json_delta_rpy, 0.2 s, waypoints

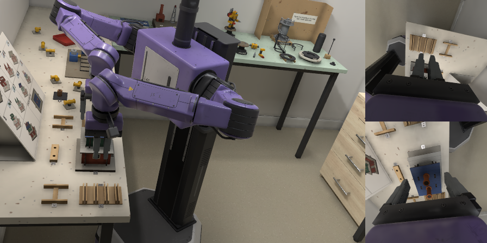R 371 16 153, 0 0 -100, -88 47 0, 89. L 481 225 183, 0 0 -100, 89 -46 0, 15. Base. Camera 949 954 863, -61 -59 -53, -76 62 19

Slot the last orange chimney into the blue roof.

{"right": {"position": {"x": -2.3, "y": -4.4, "z": 40.5}, "rotation": {"roll": -0.3, "pitch": -0.3, "yaw": 0.0}, "grip": 1.00}, "left": {"position": {"x": -0.3, "y": -0.1, "z": 0.3}}}
